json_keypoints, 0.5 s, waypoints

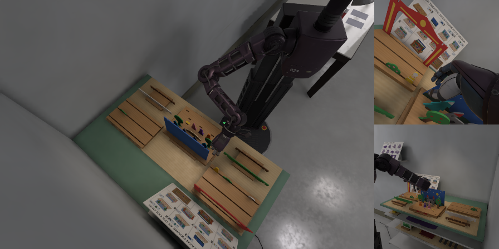R 470 -315 1021, 9 -6 -99, 84 -54 11, 17, tips 12 24 105, 20 54 106, 5 54 105, -8 34 55, -18 33 50. Base. Camera 782 -425 1953, -42 -6 -90, -14 99 0
{"arm": {"points": [459.0, -307.3, 1140.1, 454.5, -304.5, 1018.8, 485.8, -324.7, 1022.9], "thumb": [12.1, 24.3, 104.6], "index": [20.2, 54.4, 105.9], "middle": [5.4, 54.2, 105.1], "ring": [-8.0, 34.3, 55.3], "little": [-17.8, 32.7, 49.9]}, "base": [0.0, 0.0, 0.000]}

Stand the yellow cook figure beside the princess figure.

{"arm": {"points": [529.4, -301.5, 1097.4, 519.1, -295.4, 976.5, 551.0, -314.9, 978.7], "thumb": [12.2, 24.1, 104.7], "index": [20.2, 54.5, 105.9], "middle": [5.4, 54.7, 105.1], "ring": [-8.0, 33.3, 55.3], "little": [-17.6, 32.8, 49.3]}}
